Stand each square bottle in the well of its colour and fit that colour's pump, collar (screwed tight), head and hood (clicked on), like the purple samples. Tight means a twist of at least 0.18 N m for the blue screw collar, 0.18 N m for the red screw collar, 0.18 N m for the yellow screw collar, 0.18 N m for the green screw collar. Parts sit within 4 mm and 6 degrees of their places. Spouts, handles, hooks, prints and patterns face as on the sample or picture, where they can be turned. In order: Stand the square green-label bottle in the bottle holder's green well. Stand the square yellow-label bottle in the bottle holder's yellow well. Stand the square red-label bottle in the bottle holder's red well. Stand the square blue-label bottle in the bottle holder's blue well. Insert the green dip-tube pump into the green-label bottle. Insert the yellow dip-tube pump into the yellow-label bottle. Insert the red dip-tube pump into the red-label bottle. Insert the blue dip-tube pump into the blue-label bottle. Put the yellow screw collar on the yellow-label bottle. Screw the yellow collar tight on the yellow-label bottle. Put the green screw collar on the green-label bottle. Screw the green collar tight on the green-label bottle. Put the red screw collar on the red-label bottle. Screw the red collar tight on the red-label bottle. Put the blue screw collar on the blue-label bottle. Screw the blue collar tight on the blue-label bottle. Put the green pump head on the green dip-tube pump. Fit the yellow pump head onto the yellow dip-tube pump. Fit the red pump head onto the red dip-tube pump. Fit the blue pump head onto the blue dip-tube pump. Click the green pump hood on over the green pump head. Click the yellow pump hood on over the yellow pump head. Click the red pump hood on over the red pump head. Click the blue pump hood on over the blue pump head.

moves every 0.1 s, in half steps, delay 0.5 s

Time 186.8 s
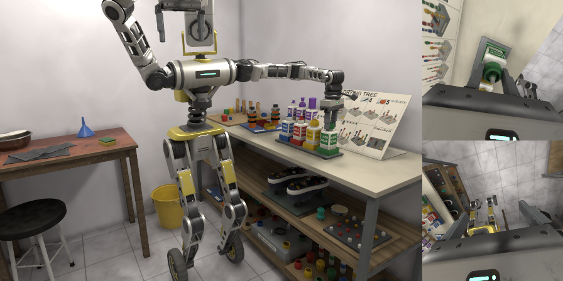C517 R481488459500600500411500454110e425455499 L630580539500600500409500458039e612522609

L502500501501612498500
L500500500500610500500
L500500500500610500500
L500502500500612500500e502492501
L500500500500612500500
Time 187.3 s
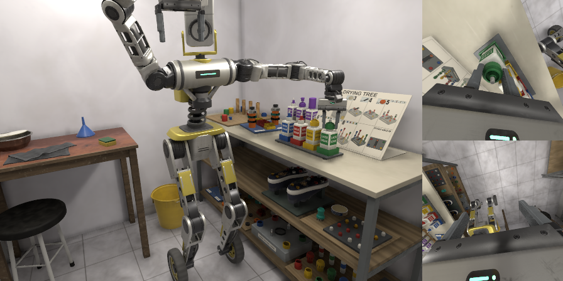C517 R481488459500600500411500454110e425455499 L630580539500600500417500556039e612522608

L500500500500612500500
L500502500500612500500
L500502500500606500500
L500500500500578500500
L500500500500544500510
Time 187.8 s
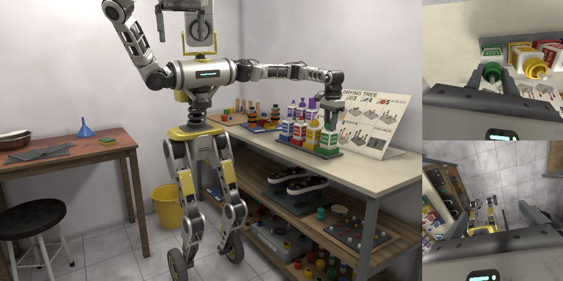C517 R481488459500600500411500454110e425455499 L630580539500600500504500600039e612521609

L500500500502520501500
hold
L500500500500500500500
L500500500498492499500
L500500500500454500500
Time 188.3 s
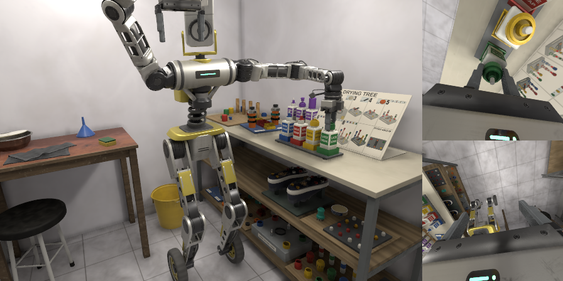C517 R481488459500600500411500454110e426455499 L630580539500600499578500563039e612521609

L500500500500414500500
L500500500500392500500
L500500500500388500500
L500500500500388500500
L500500500500390500500
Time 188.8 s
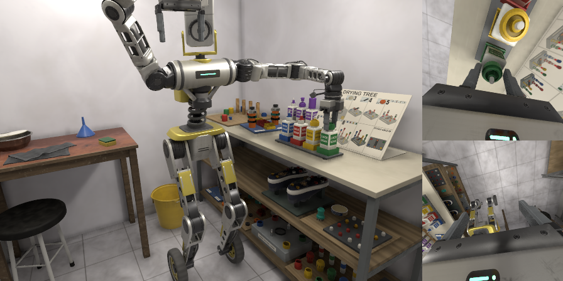C517 R481488459500600500411500454110e426455499 L630580539500600500580500560049e612521609

L500500500500390500500
L500500500500388500500
L500500500500388500500
L500500500500388500500
L500500500500388500500e502492501
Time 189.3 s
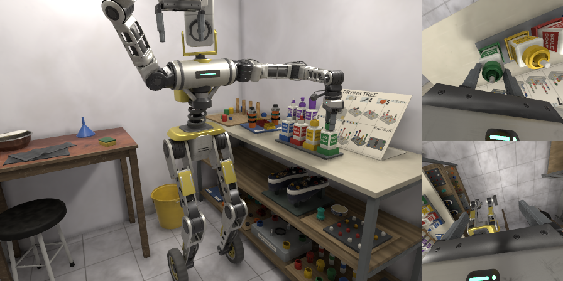C517 R481488459500600500411500454110e425455499 L630580539500600500491500600049e612522609

L500500500500388500500
L502500501500388500500
L499500502500390500500
L500500500500390500500
L500500500500388500500
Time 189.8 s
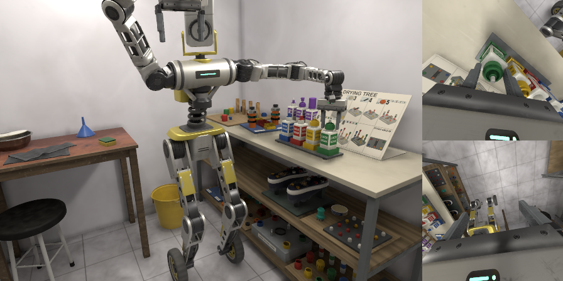C517 R481488459500600500411500454110e425455499 L630580539500600500411500545049e612522608

L500500500500388500500
L500500500500388500500
L500500500500388500500
L500500500500388500500
L500500500500390500500
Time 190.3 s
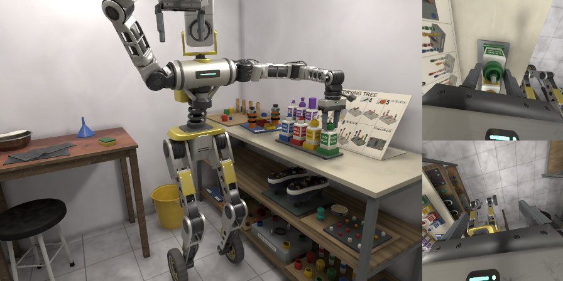C517 R481488459500600500411500454110e426455499 L630580539500600500415500448049e612521609

L500500500500390500500
L500500500500388500500
L500500500500388500500
L500500500500388500500
L500500500500394500500
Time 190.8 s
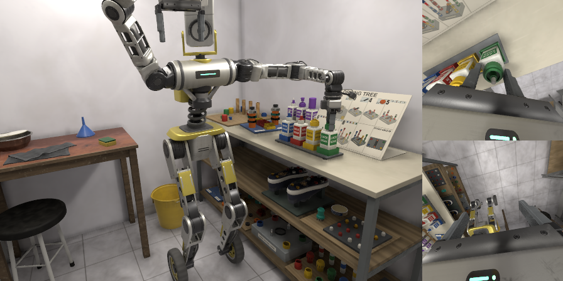C517 R481488459500600500411500454110e426455499 L630580539500600500501500400049e612522609

L500500500500424500500
L500500500502456501500
L500500500502480501500
L500500500500494500500
L500500500
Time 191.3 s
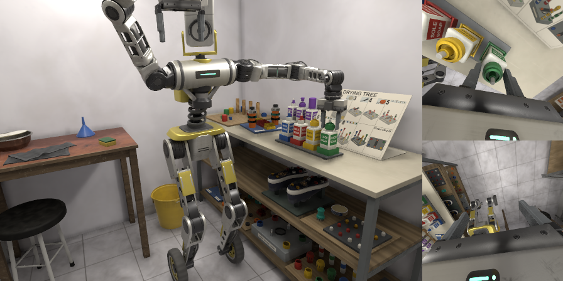C517 R481488459500600500411500454110e426455499 L630580539500600499580499440049e612522609

L500500500500500500486
hold
hold
hold
L500500500500502500494
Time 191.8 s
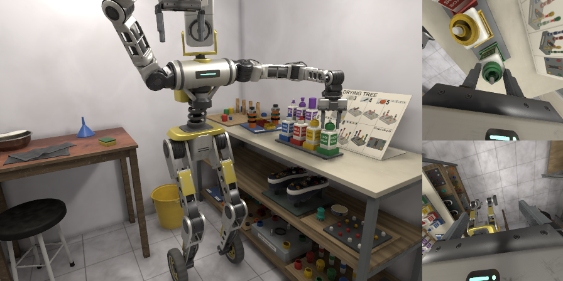C517 R481488459500600500411500454110e426455499 L630580539500600500597500475049e612522609

hold
hold
L500500500500542500500e502490501
L500502500500586500500
L500502500500606500500
L500502500500608500500
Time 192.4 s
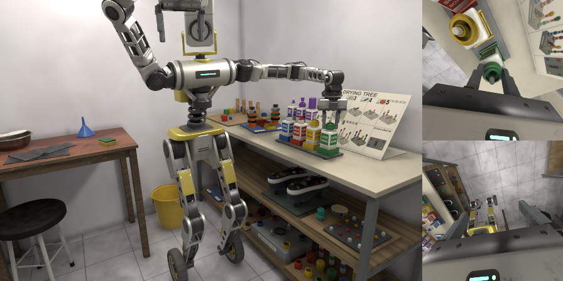C517 R481488459500600500411500454110e426455499 L630580539500600500597500474040e612522609

L500500500500608500500
L500500500500608500500
L499500502502608501500
L499500502502606501500
L499502502502606501500
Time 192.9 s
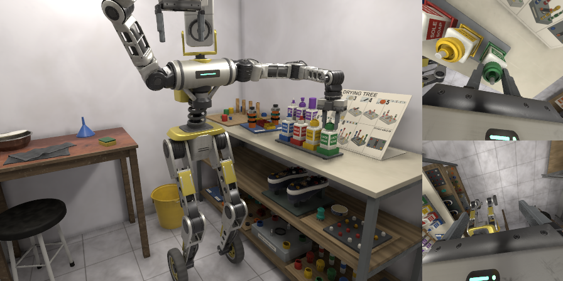C517 R481488459500600500411500454110e425455499 L630580539500600500558499418040e612521609

L499502502500608500500
L499502502500608500500
L500502500502608501500
L500502500502608501500
L500502500500608500500
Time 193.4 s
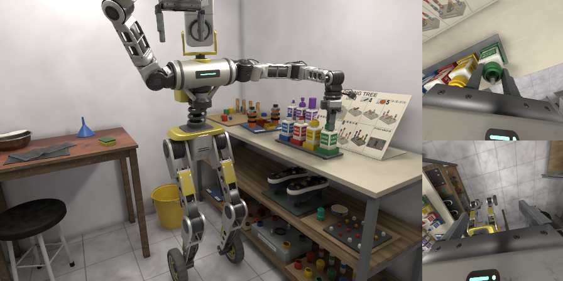C517 R481488459500600500411500454110e425455499 L630580539500600500465500406040e612522609

L499502502500606500500
L499502502500604500500
L502502501501598498500
L501500498500588500500
L501500498500572500500
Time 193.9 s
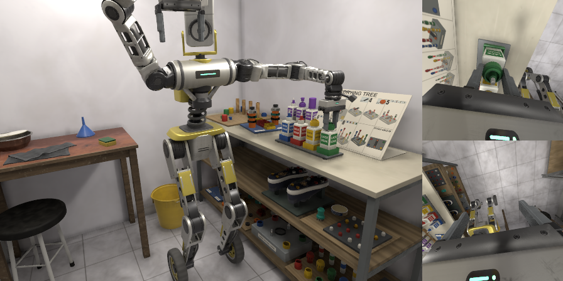C517 R481488459500600500411500454110e425455499 L630581539500600500405500468040e612522608

L498500499500554500500
L500500500500532500500
hold
hold
hold
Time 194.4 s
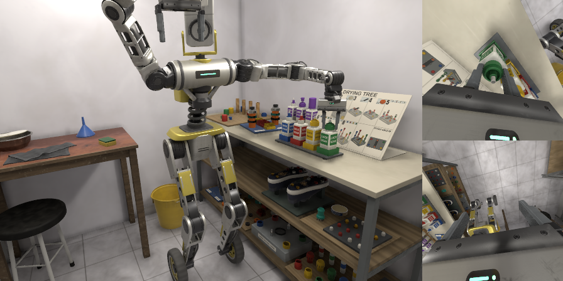C517 R481488459500600500411500454110e425455499 L630581539500600500416500554041e612522609

L500500500500502500490
hold
L500500500500514500500
L500500500500538500500e501492503
L500500500500556500500
L500500500500562500500
L498500499500554500500
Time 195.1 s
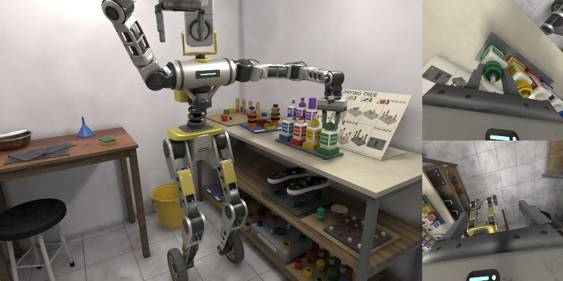C517 R481488459500600500411500454110e425455499 L630581539500600500424500565040e612522609

L498500499500532500500
hold
hold
hold
hold
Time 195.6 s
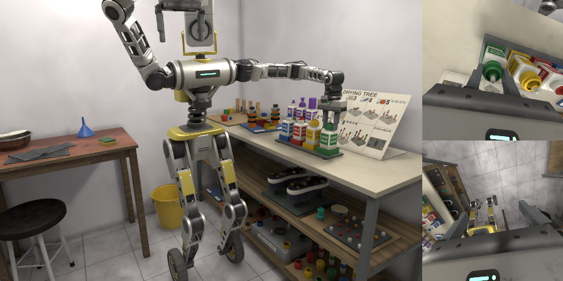C517 R481488459500600500411500454110e425455499 L630581539501600500456500590040e612521609

L499500502500504500516
hold
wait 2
L500490500
L500472500
L501456498
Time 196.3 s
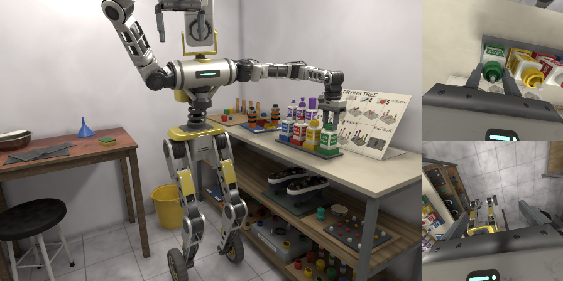C517 R481488459500600500411500454110e425455499 L630581539501600500460500592056e612521609

L500452500
L500460500501492503500
L500472500500480504500
L498484499498472504500
L498490499498468504500
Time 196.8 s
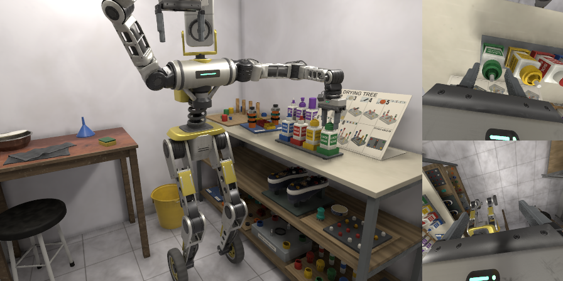C517 R481488459500600500411500454110e425455499 L630577539501600500461500592056e612520609

L499490497497466505500
L499490497495466504500
L501492498496466503500
L500492500496466503500
L500492500496466503500
